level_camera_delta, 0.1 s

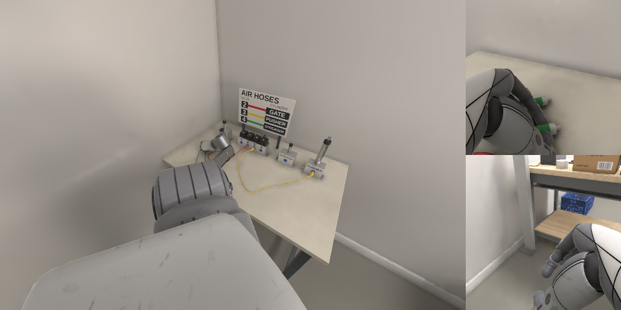R 518 574 -187, 20 82 54, 94 0 -34, 10, tips 17 32 122, 18 70 124, 7 47 80, -11 44 72. L -171 680 851, 0 81 59, 100 0 1, 0, tips 18 -38 121, 19 -61 123, 7 -47 76, -11 -43 68. Base. Head 70 41. Camera 1483, 0 66 75, 100 0 0

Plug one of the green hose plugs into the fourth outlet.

R500500500500500500501t499499500i500501500m500500500r500500500 L499502500500500500499t503476489i505523486m500500498r500500498 B500500500 E500500
